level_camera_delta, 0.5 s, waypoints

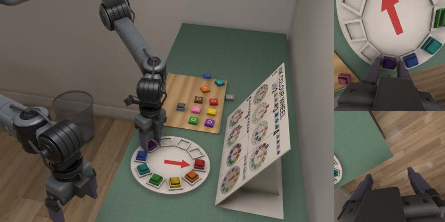R -197 684 515, 0 100 0, -53 0 -85, 94. L -38 803 873, 0 100 0, -72 0 -69, 46. Base. Camera 1641, 1 61 79, 100 -2 0

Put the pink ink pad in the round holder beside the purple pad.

R500500500 L514469572500500500500 B500500500
